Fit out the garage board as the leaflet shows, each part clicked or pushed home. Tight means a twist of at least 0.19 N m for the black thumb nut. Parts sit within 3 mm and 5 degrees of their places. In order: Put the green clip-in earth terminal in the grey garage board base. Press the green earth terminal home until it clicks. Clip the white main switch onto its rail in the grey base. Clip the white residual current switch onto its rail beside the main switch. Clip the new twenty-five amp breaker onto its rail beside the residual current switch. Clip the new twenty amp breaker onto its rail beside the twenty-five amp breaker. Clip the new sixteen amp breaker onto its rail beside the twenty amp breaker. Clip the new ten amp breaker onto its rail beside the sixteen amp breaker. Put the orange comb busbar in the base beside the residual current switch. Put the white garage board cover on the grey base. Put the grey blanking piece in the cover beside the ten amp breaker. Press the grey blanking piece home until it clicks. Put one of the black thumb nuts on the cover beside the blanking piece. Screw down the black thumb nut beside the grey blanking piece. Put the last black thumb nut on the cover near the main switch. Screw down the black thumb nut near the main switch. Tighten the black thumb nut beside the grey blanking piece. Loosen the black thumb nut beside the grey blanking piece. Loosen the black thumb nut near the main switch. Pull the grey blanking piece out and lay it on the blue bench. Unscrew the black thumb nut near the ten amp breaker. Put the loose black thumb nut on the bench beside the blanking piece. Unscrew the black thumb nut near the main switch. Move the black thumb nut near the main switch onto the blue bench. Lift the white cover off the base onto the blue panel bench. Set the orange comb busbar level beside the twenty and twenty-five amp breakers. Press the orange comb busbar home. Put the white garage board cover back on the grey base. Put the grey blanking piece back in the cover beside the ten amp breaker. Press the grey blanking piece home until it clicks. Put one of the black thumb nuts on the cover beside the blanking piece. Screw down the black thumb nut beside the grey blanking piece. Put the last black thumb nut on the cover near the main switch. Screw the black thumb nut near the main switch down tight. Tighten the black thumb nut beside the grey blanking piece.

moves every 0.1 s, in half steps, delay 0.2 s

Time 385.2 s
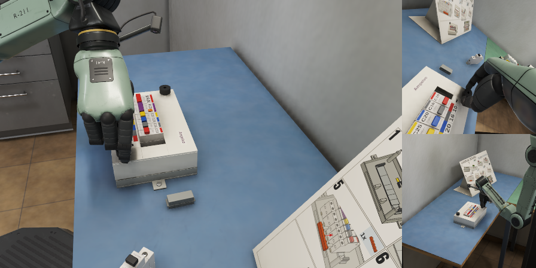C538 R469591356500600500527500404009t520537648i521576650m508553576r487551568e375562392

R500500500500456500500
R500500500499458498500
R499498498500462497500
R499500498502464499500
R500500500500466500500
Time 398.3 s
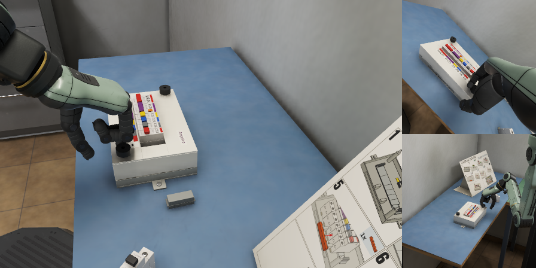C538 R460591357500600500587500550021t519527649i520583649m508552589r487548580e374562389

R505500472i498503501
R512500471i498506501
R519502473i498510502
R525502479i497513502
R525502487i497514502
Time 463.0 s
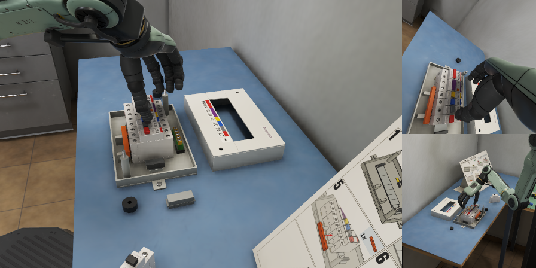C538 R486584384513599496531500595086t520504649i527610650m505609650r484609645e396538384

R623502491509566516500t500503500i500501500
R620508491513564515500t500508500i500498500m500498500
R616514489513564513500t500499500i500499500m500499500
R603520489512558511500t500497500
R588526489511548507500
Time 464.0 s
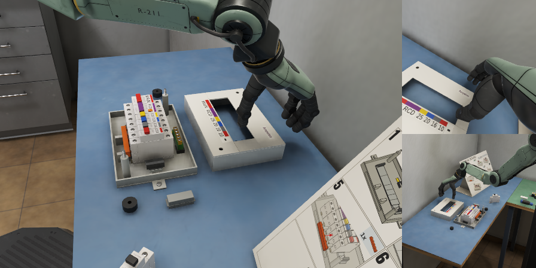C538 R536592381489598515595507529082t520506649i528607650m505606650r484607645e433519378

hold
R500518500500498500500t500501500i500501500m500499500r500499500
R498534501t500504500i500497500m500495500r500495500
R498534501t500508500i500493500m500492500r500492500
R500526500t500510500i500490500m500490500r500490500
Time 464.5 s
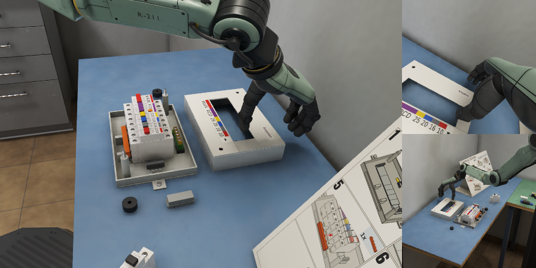C538 R536596381489598515595506529081t520506649i528607650m505606650r484606645e434518378

R500516500t500511500i500490500m500489500r500489500
R500508500t499510500i500490500m500489500r500489500
Rt499509500i500490500m500489500r500489500
Rt499509500i500489500m500497500r500490500
Rt500497499i500493499m500501499r500501500
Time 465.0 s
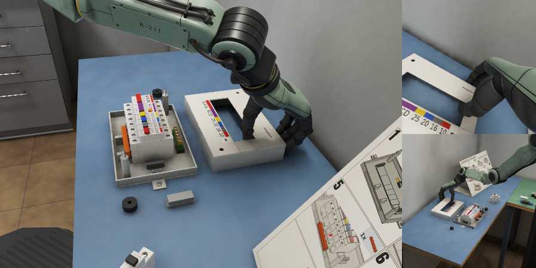C538 R536601381489598515595506529052t520520649i527592650m505590650r484590645e435516378

Rt500509498i500494498m500496498r500498499
Rt502531493i499485496m501489497r500495499
Rt504549484i499475493m501484496r500494499
Rt505553481i499472492m501484496r500493499
Rt505553480i500470491m500483495r500493498
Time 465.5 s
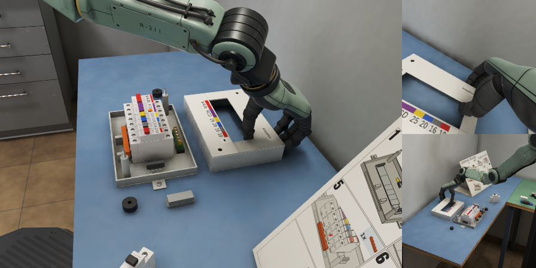C538 R536601381489598515595506529047t520520649i527587650m505587649r484587645e435516378

Rt504552481r501492498
hold
Rt504552480
hold
R498494501
R498490501
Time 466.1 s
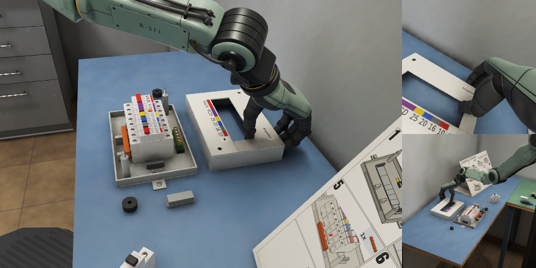C538 R536601381489598515595506529046t521522649i528587650m505587650r484586645e435517378

hold
Rt503551481r500493499
hold
hold
R499468498
R496438498t502550482i499471491
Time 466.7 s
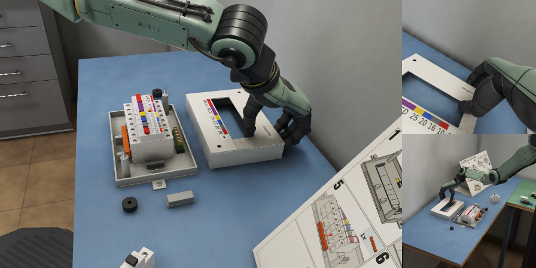C538 R536600382490598514595506529046t521522649i528587650m505586650r484586645e434517378

R483428496
R470428492
R464430488
R449442486
R428460479
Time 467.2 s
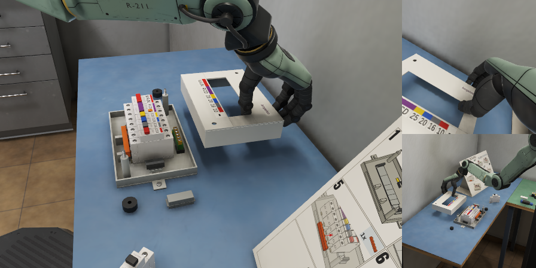C538 R531582380490599514596505529046t521522649i527587650m505586650r484586645e425524379

R410472474
R393488469503500503500
R384506467503502503500
R392524471t501550482
R414536475
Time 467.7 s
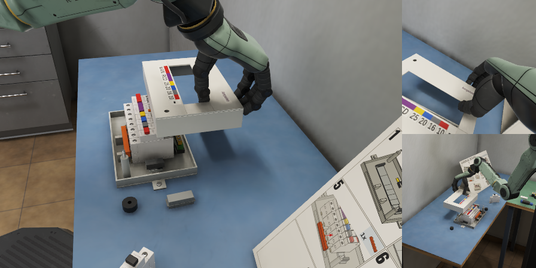C538 R506576372491599515596505528046t521522649i527587650m505586650r484586645e404535380

R449542486
R476540494
R490526498
hold
hold
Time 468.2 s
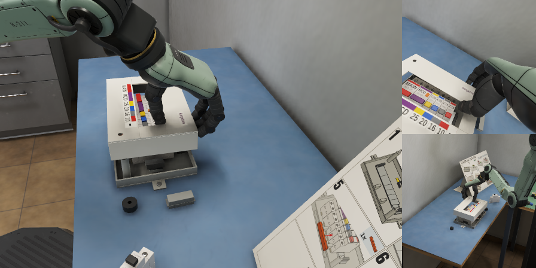C538 R493585369490598515596505528046t521522649i527587650m505586650r484586645e393539382

R500498500
hold
Rt500550482m501483494
R501500504497496500500
R502502506494494500500
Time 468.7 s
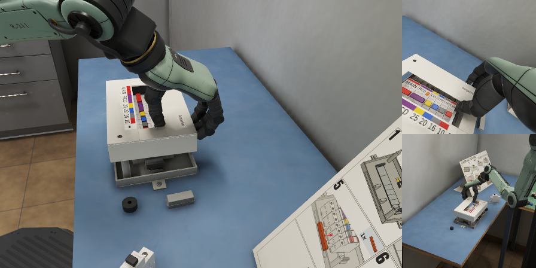C538 R493585369490598515596506528046t521522649i527587650m505586650r484586645e393539382

R501506504
R498510501500498500500
R500510500
R500508500
hold
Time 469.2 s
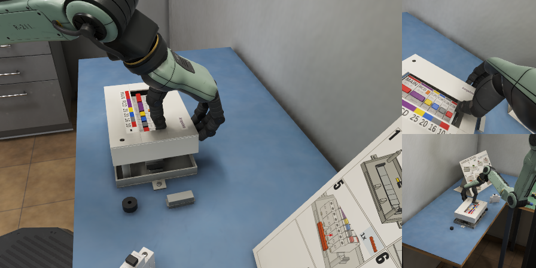C538 R493588369490599512595506531046t520521649i527587650m505587650r484586646e393539383

hold
hold
R500502500501502502500
R500506500
R498508501498502501500
R497508500
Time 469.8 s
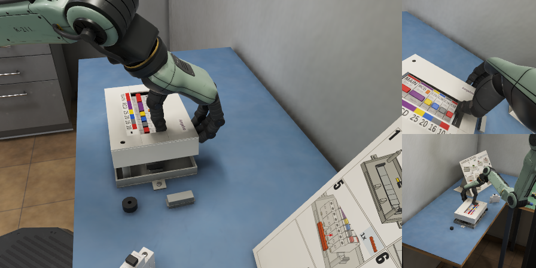C538 R493589369490599512595506530046t520521649i527587650m505587650r484586646e393539383

R497508500
R499508498
R500510500503500500500
R502512499504500502500
R500516500505500503500
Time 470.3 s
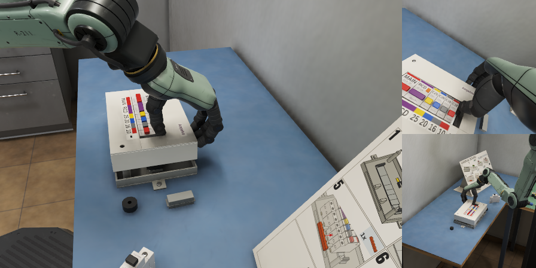C538 R493591369490599511595506530046t520521649i527587650m505587650r484586646e392539383

R500516500507500502500
R499514498
R499510498504500502500
R500506500i499472492r501492498
R500502500
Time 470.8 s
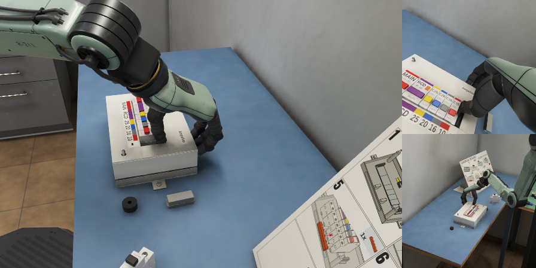C538 R493596369489598515595506530046t520522649i527587650m505587650r484586646e393539382

hold
hold
R500500500500500500500t499527494i500485497m501491498r500496499
R500498500t500501500i501500500m500499500r500500501
R500496500t500499500i500501500m500501500r500501500
hold
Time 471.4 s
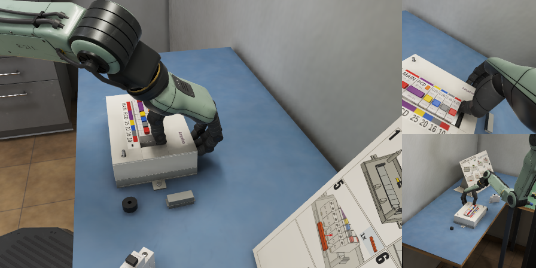C538 R493596369489598516595506530047t520521649i527587650m505587650r484586645e393539382

Rt500500499i500501500m500501500r500501499
Ri500501500m500501500r500501500
R500496500t500496500i500505500m500505500r500505500
R500490500t500494500i500508500m500508500r500508500
R500470500t500493500i500509500m500509500r500509500
R498454501t500497500i500504500m500505500
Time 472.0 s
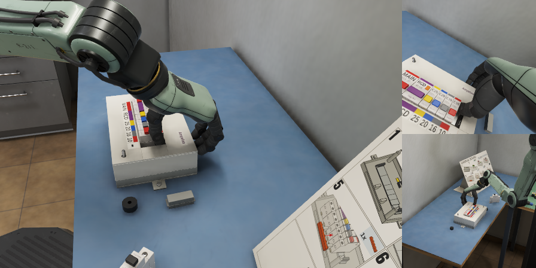C538 R493595369489598516595506530056t520517648i527592650m505592650r484591645e394539382

R500462500t500500501
R500480500t500502501
R500492500t500502500
hold
hold
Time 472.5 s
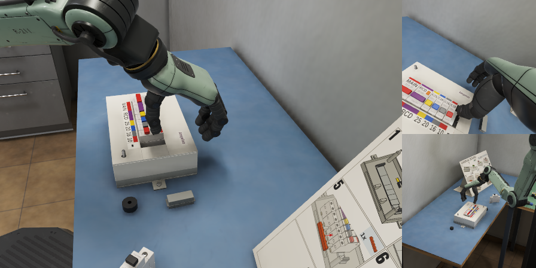C538 R493587369489598516595506530066t519513649i527598650m505598650r484598645e394539382

hold
Ri500501500m501499500
Rt500494501i499508501m501486495r500493498
Rt500484501i496518501m501465476r500472487
Rt500477500i494521499m502460454r502453459
Rt500480498i494517497m502473450r503461443
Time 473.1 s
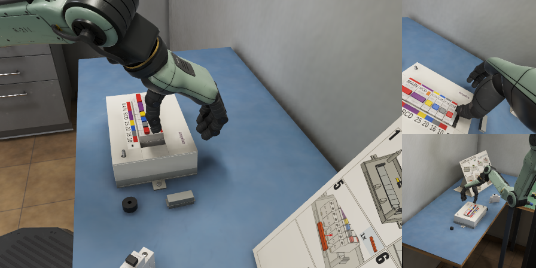C538 R493587369489598516595506530068t519507650i525608652m505580641r484586641e394538381

Rr502482456
hold
Rm501499495r501500493
Rr500501495
hold
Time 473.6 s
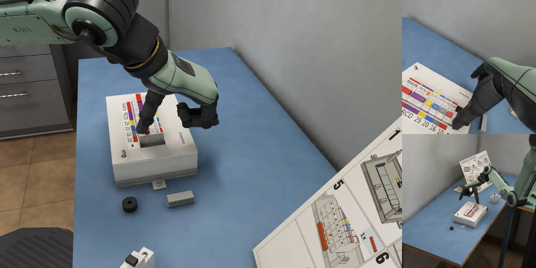C538 R493587369489598516595506530082t519487648i520624649m508553591r486548583e394539381

hold
hold
R501500476496500498500t500505501i500498500
R502502449491500495500t500509501i500495501
R504514424487500490500t500511501i500493501
R504528411484500487500t500511500i500494499
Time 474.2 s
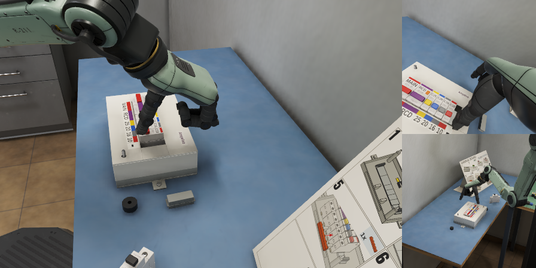C538 R493587366490598514595506530077t520490648i520620650m508552589r486549580e394538380

R502534418485500489500t500510500i500495499
R502536433485500492500t500510500
R501538455489500493500t500510500i500495499
R501534476495500497500t500504500i500493500
R499520493t500503500i500491500
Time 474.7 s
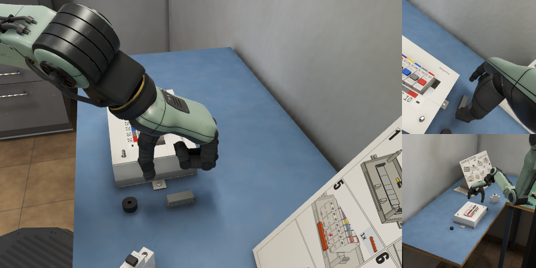C538 R494595344499600502595501530054t520507649i520609650m508552589r486549580e395537376

Rt500502500i500496500
R498502501i500497500
Rt500509500i500492500m500500499r500500499
R500502500t500501500i500499500m499500500r501500500
R501514502t500502500i500498500
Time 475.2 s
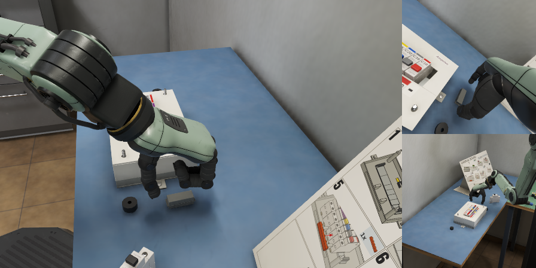C538 R494599343500600500595500530044t520513649i520600650m508552589r486549580e395537376

R501528502t500503500i500497500m500500501
R500530500
R500524500499500498500t500504500i500495500r499500500
R500514500t500504500i500494500
R498508501t500504500i500494500
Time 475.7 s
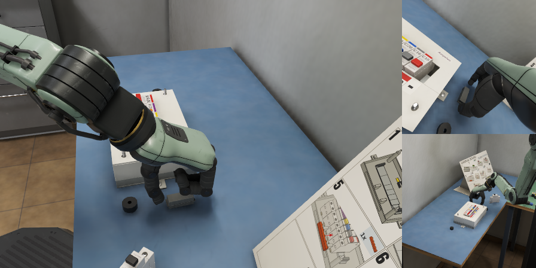C538 R494604343500600500595500530035t520519649i520593650m508552590r487549580e396537375

Rt500504500i500494500
Rt500504500i500494500
Rt500504500i500493500
Rt500506499i500492498m500500499r500500499
Rm500500497r500500497
